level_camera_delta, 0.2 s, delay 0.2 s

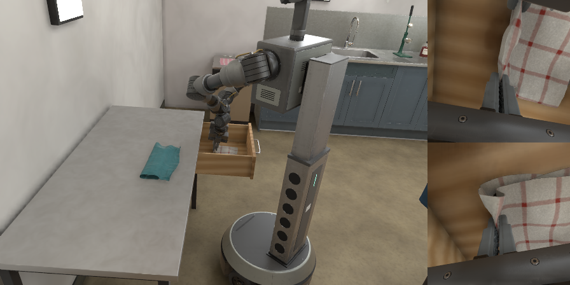R 63 941 1738, -15 98 -14, 99 15 -4, 4. L 59 930 1630, -14 98 14, 99 15 -5, 3. Base. Camera 1631, 3 48 88, 100 -5 0

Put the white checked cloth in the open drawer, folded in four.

R480532501502500507496 L481532501500500506497 B500500500
